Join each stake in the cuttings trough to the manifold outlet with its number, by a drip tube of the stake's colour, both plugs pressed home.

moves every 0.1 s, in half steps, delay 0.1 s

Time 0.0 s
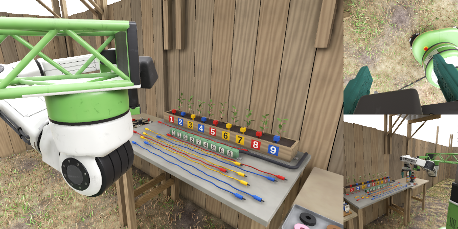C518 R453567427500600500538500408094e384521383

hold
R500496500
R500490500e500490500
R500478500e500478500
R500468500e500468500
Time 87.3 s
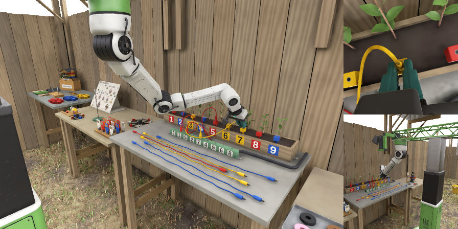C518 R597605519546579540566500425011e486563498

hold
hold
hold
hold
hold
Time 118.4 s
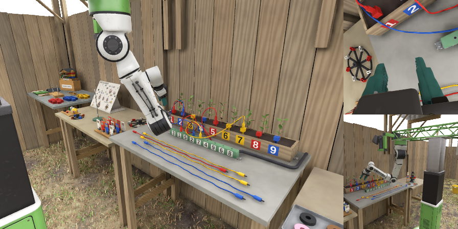C518 R483582568515583554547542423044e483579466

R472496489507518532500
R472498489505518532500e487508487
R474498490503518532500e495504486
R476498490501516531500e482508490
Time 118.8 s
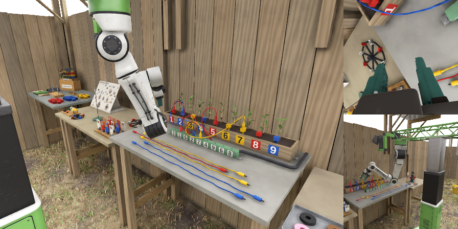C518 R476582566501582557522556420044e479582462

R472496489502516533500e474510490
R472496489500516533500e484508488
R474498490498516533500e488506489
R473498492498516533500e480508491
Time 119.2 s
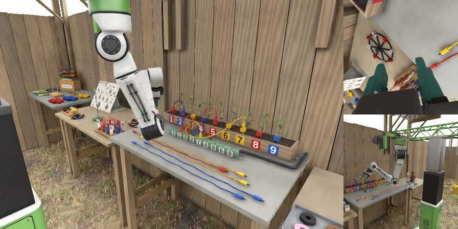C518 R471581564490581558501559419044e475583461

R474498490498518533500
R476502490496516532500
R476506490494516534500
R476512490494516534500
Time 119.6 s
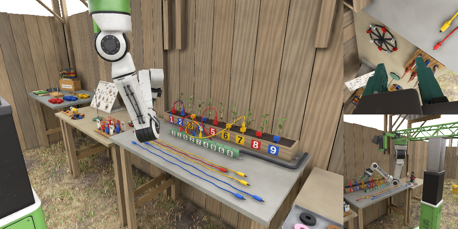C518 R465581562479578559477555420044e469585459

R477518492494516534500
R477522492492514533500
R477524492492514533500
R481530493490514533500
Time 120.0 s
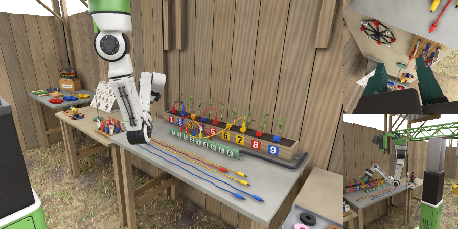C518 R460585560465573559454541421044e457588457

R482540496490514533500
R484548498488514532500
R482552498488514532500
R486562499487512530500
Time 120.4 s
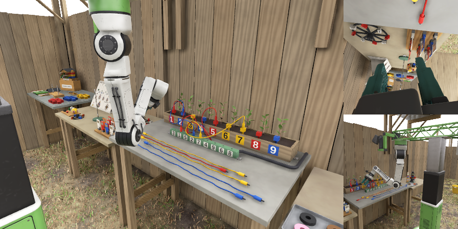C518 R456593560455568558439524424044e449589456

R487576501487510530500e469500499
R493584503488508524500
R495582503492506517500
R498566501496504507500
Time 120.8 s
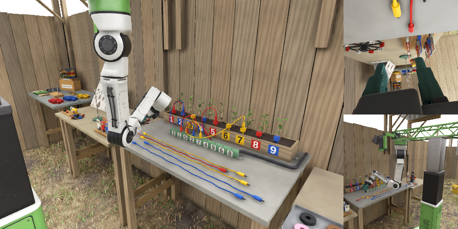C518 R454608560446563556431504428044e441589456

R500542500
R500518500500500500500
R500506500
hold
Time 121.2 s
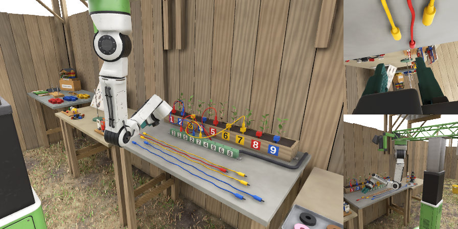C518 R454618560444561556429500429044e439589457

hold
R500502500500500500476
R498508501
R497518503
R495528505
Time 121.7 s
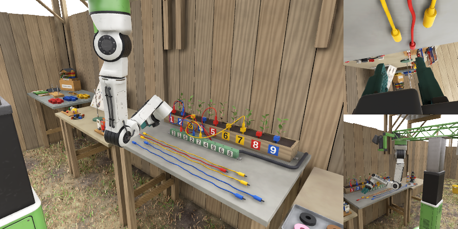C518 R453619560444561556430500429044e439589457

R495534505
R495536503e509502496
R498536501500498500500e511502496
R498532501e506500499
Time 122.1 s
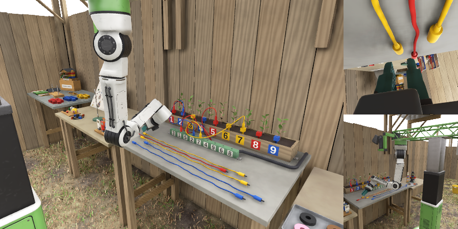C518 R452626561444561555430500429020e439589456

R500522500e502500500
R500512500e500500498
Re500500498
hold
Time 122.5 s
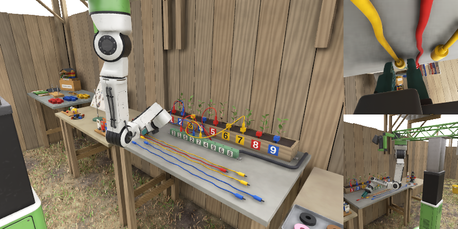C518 R452631561443561555430500428020e440589456

R500500498
R500500498500500500480
hold
hold
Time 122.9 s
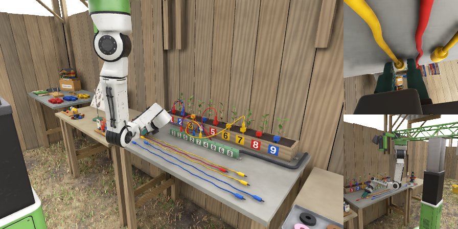C518 R452631561443561555430500428020e440589456

hold
hold
hold
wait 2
R500478500
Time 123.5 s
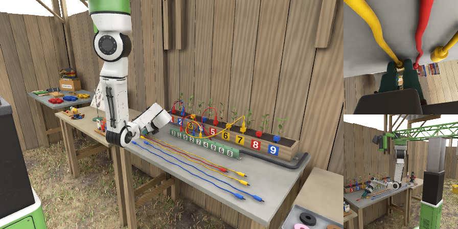C518 R452631561443561555430500428012e440589456

R502450500
R502406499500500498500
R505368495e521500499
R513348491504498493500e548502495
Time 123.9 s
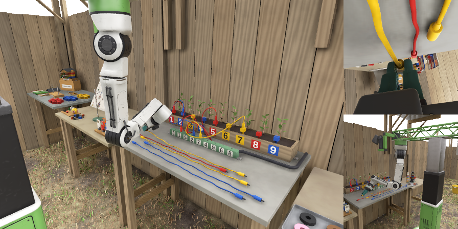C518 R453621561444562555430500428012e439589457

R519352488508494485500
R526388486512490476500
R537430484515486464500
R543468484518480451500
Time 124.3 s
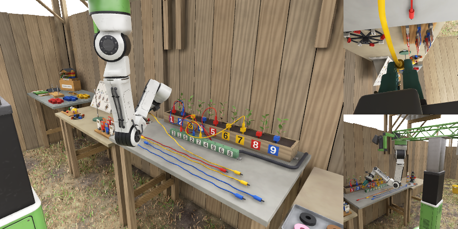C518 R457592559449565556433511426012e451589456

R547492482520476441500
R549502483518470434500
R549504483515468429500
R551506483511466427500
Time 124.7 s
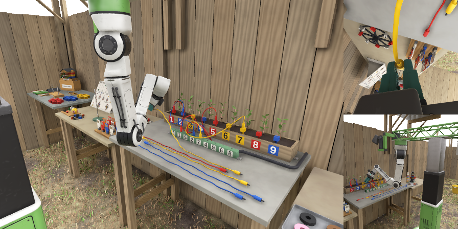C518 R466588555468574558458544421012e451589456

R551506483507466428500
R553506484501464428500
R553506484495462427500
R551504483490462428500
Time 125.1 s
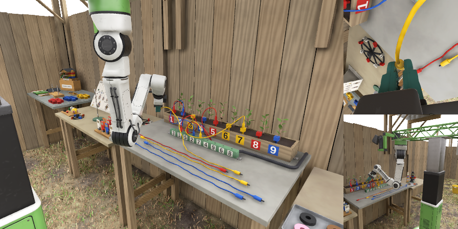C518 R477590551495581558507558419012e446589456

R549504485488462429500
R545510492483464434500e481500495
R544518498480466438500e489500493
R543534510480472448500
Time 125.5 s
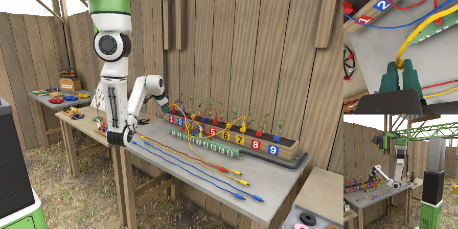C518 R489592549525582551558530424011e441589456

R540552520481478458500
R537562527487484470500
R532564530492490480500
R528564527496494491500
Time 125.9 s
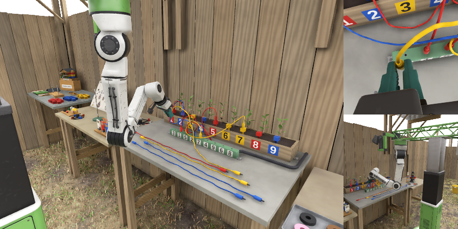C518 R496601552539580546573504432012e441589456

R524560522499498498500
R514542511
R503522505
R500508500
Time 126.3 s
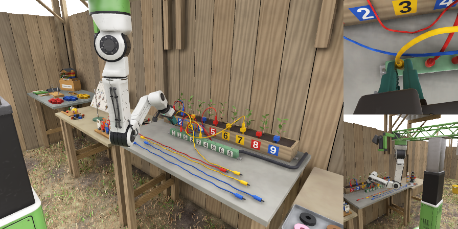C518 R501613557541579546575499434012e443589456

R500502500500500500500
hold
hold
hold
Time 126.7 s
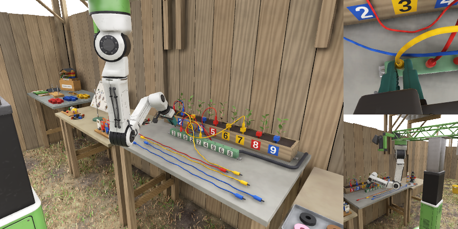C518 R502614557541579546575499434012e443589456

hold
R500500500
R500504500
R500508500
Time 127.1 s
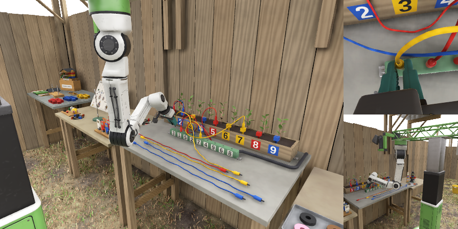C518 R501614557541579546575500434012e443589456

R498512500502500499500
R498516500
R500518500
R502520499
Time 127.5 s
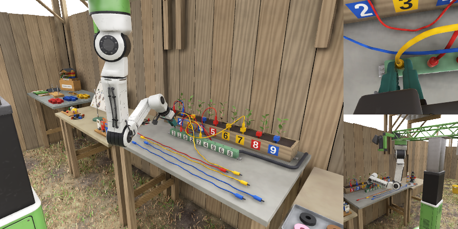C518 R501617557541578547575500434012e440589456

R500524498500500502500e499500496
R499530498498500501500
R499536496495500503500
R499540496
